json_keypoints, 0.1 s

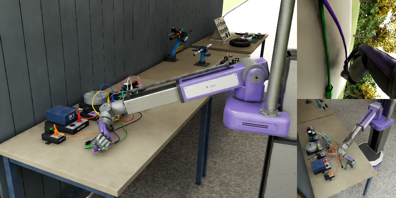R 709 372 24, 39 71 -59, -85 53 7, 0, tips 17 35 104, 18 61 104, 6 32 76, -8 29 69, -17 31 60. Base. Camera 87 1556 805, 27 -89 -37, -95 -30 1
{"arm": {"points": [661.9, 286.6, 94.6, 717.4, 366.3, 23.5, 700.4, 376.9, 24.8], "thumb": [17.4, 34.8, 103.8], "index": [18.5, 61.1, 104.0], "middle": [6.4, 32.4, 76.0], "ring": [-8.1, 28.9, 68.9], "little": [-17.0, 30.6, 60.3]}, "base": [0.0, 0.0, 0.000]}

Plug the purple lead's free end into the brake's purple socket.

{"arm": {"points": [661.7, 286.6, 94.3, 717.5, 366.2, 23.2, 700.1, 377.1, 24.7], "thumb": [16.9, 36.9, 101.9], "index": [19.1, 57.2, 102.6], "middle": [6.4, 32.2, 75.4], "ring": [-8.2, 29.2, 67.1], "little": [-16.7, 31.0, 60.1]}}
